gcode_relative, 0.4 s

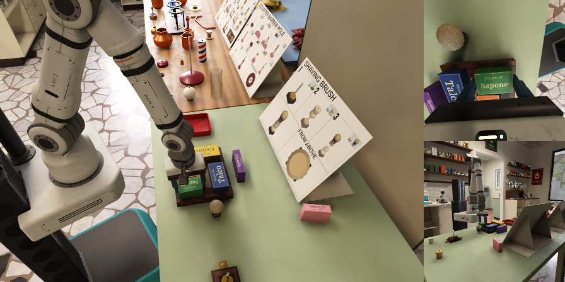R 328 -237 812, 7 -3 -100, -91 40 -8, 74. Base. Camera 79 -739 1565, 39 59 -71, 83 -56 -1

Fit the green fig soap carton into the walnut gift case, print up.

G91 G1 X1.6 Y-1.0 Z-9.9 A1.5 B3.5 C0.1 S64.3
